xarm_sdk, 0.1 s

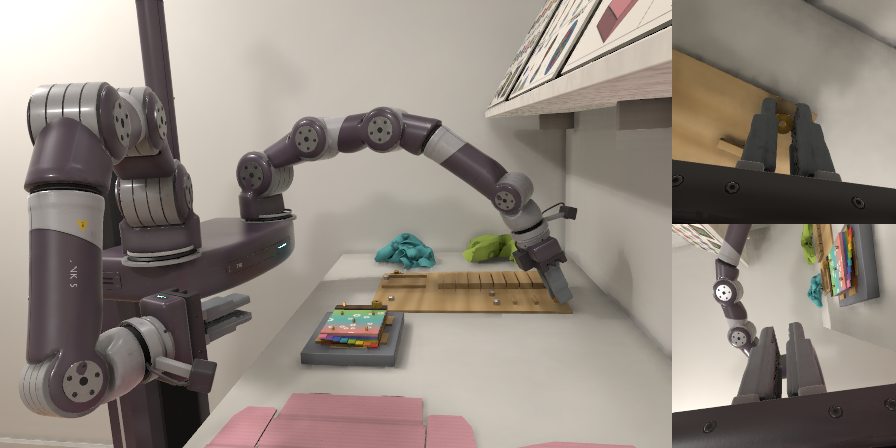R 291 -334 147, 26 97 2, 0 2 -100, 12. L 689 180 31, 38 18 -91, 41 -91 0, 17. Base. Camera 658 -898 356, -36 92 -16, 93 36 -6
right.set_servo_cartesian([291.0, -334.1, 147.0, -89.1, 0.1, -14.9])
right.set_gripper_position(105)
left.set_servo_cartesian([688.9, 179.9, 31.3, -179.7, -24.9, 24.1])
left.set_gripper_position(150)
base.move(0.0, 0.0, 0.0)

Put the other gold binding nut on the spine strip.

right.set_servo_cartesian([290.5, -334.1, 147.2, -89.0, 0.1, -14.9])
left.set_servo_cartesian([675.0, 172.6, 65.3, -179.7, -24.8, 24.1])
left.set_gripper_position(0)
base.move(0.0, 0.1, 0.0)
